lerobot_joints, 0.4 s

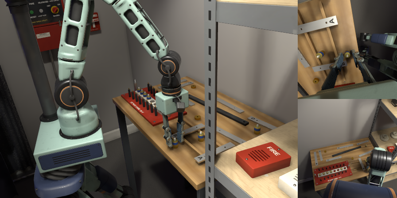R joints -2 14 -22 135 10 33 48, 343 -101 38, 0 0 -100, -97 -26 0, 35. Torso joints 336. Base. Camera 109 -840 577, 19 88 -44, 96 -25 -10
{"j1.pos": -2.1, "j2.pos": 13.7, "j3.pos": -21.9, "j4.pos": 134.7, "j5.pos": 9.6, "j6.pos": 33.1, "j7.pos": 47.9, "grip.pos": 25, "t1.pos": 335.8, "forward.pos": 0.0, "left.pos": 0.0, "turn_left.pos": 0.0}

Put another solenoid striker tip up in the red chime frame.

{"j1.pos": -2.1, "j2.pos": 13.7, "j3.pos": -21.8, "j4.pos": 134.7, "j5.pos": 9.6, "j6.pos": 33.2, "j7.pos": 47.9, "grip.pos": 9, "t1.pos": 335.8, "forward.pos": 0.0, "left.pos": 0.0, "turn_left.pos": 0.0}
